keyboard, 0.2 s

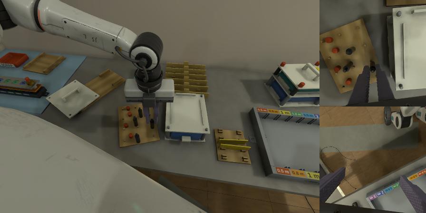R 497 276 -51, 0 100 0, -69 0 72, 128. L -27 433 286, 0 100 0, 100 0 -1, 15. Base. Head 29 52. Camera 495, 0 78 62, 100 0 0

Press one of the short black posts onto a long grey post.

L> x15
